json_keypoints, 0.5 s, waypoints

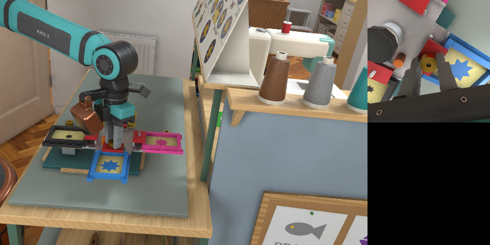R 677 -478 108, 0 0 -100, 58 -81 0, 23. Camera 641 -1324 620, 22 86 -46, 97 -19 11
{"arm": {"points": [677.2, -477.7, 228.3, 664.3, -460.1, 108.3, 689.5, -495.4, 108.3]}}

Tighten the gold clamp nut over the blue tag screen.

{"arm": {"points": [676.1, -477.5, 229.3, 658.2, -454.0, 109.3, 692.8, -501.0, 109.2]}}
